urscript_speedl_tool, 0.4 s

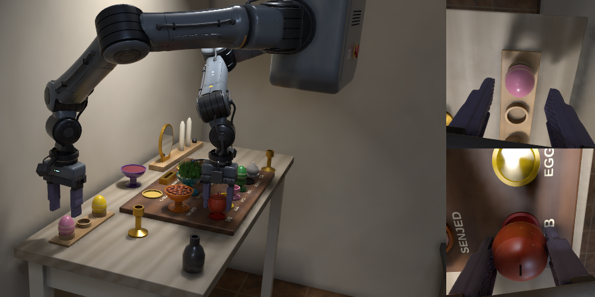R 23 576 1320, 0 100 0, 98 0 -18, 55. L -360 545 1165, 0 100 0, -90 0 43, 59. Base. Camera 634, 2 30 95, 100 -7 0

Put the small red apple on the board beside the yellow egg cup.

speedl(in_tool([0.003, 0.000, 0.032, 0.00, 0.00, 0.00]), a=5) # right
rq_move(119) # right
speedl(in_tool([-0.001, -0.001, 0.103, 0.00, 0.00, 0.00]), a=5) # left
rq_move(96) # left
set_base([0.000, 0.000, 0.000])
